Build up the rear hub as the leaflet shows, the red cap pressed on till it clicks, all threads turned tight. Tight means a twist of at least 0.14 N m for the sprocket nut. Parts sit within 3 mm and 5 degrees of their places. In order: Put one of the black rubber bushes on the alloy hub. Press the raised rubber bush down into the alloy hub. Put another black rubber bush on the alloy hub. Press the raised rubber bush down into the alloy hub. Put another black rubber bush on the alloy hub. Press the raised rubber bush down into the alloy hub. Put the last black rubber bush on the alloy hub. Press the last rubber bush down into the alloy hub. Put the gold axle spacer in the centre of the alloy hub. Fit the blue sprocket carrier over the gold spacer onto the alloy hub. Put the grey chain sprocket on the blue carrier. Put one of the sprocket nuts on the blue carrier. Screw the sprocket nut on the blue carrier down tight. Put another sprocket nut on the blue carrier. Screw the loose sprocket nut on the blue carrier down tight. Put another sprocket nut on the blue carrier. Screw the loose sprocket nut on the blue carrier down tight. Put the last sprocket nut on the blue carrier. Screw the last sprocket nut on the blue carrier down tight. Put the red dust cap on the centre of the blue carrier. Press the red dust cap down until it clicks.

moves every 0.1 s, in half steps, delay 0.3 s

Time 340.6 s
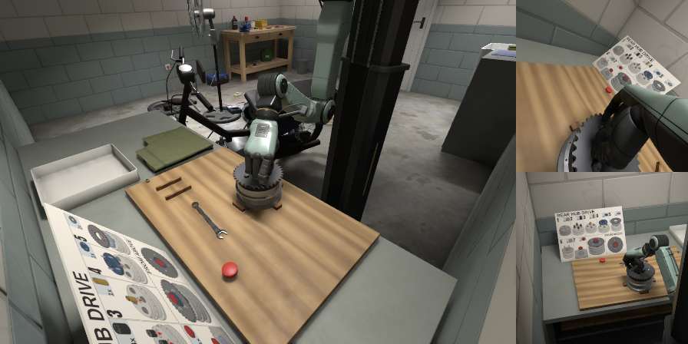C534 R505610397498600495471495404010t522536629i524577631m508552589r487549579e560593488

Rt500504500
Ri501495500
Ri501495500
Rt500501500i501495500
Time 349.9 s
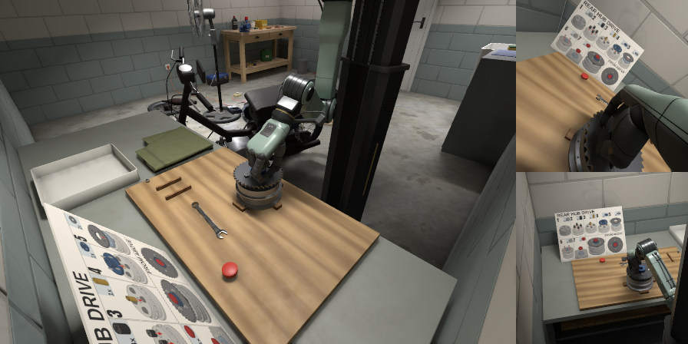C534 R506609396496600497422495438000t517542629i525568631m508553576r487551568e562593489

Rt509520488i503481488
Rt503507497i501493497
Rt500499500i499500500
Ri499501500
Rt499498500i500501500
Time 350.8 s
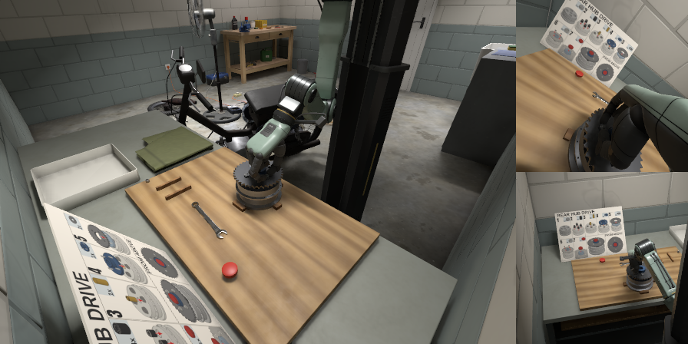C534 R505610397496600497420495441002t517540629i525570632m508554575r487551567e562593489

R500498500t504498500i499505499m500501508r500498509
Ri499501500m500500507r500499507
Rt502501500m500500507r500500505
Ri500499500m500499505r500500503
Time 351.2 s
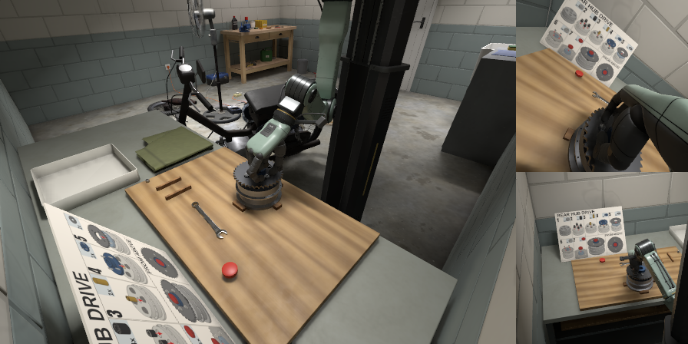C534 R505610397496600497420495441012t520535629i524578630m508553582r487549574e562593490

Rr500500502
Rm500500502
hold
hold
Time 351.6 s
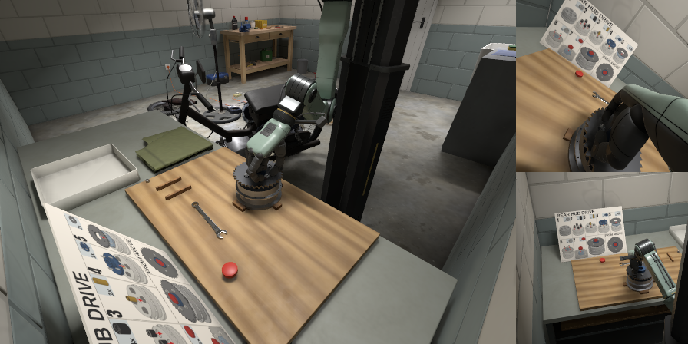C534 R505609397496600497420495441010t522536629i524577631m508553589r487549579e562593489

Re497512494
R500498500e494524489
Re493530484
Re490532482
Re490534479
Re489536477
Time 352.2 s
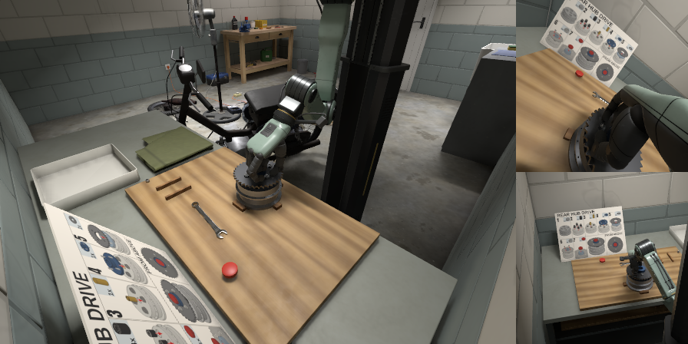C534 R505609397496600497420495441010t522536629i524577631m508553590r487549579e561597487

Re489536475
R500500500e487534476
Re489530477
R500502500e492524483
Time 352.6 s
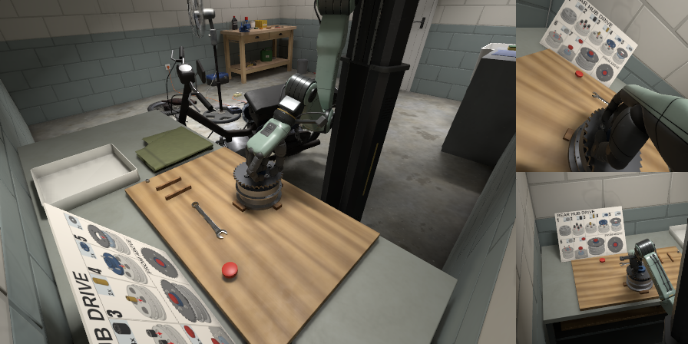C534 R505609397496600497420495441010t522536629i524577631m508553590r487549579e559605483

Re493516487
hold
hold
hold
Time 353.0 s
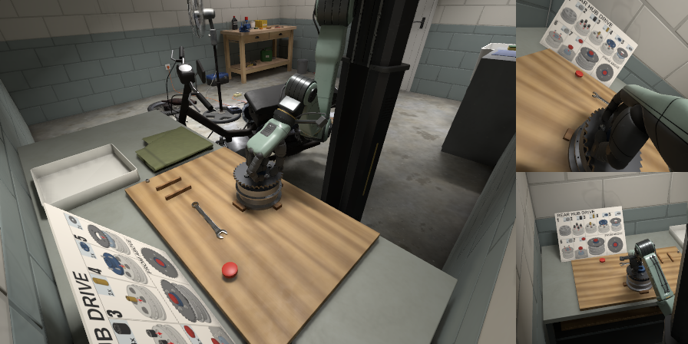C534 R505609397496600497420495441010t522536629i524577631m508553590r487549579e557610479

hold
R492476503500496500500t500499500
R477454506500492500500
R449460514500488500500
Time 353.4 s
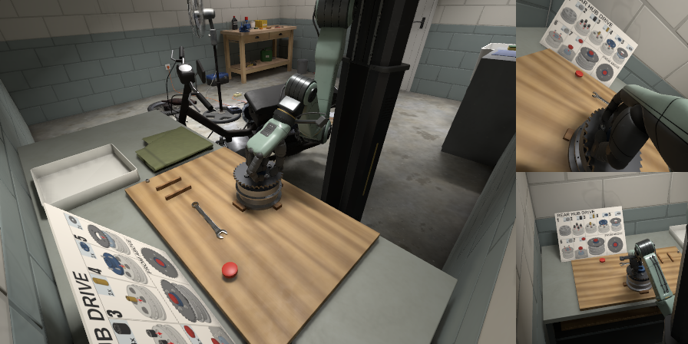C534 R505609397496600497420495441010t522536629i524577631m508553590r487549579e557610479

R422480521501482499500
R407494525501478499500
R401502528500478500500
R400508530500478500500
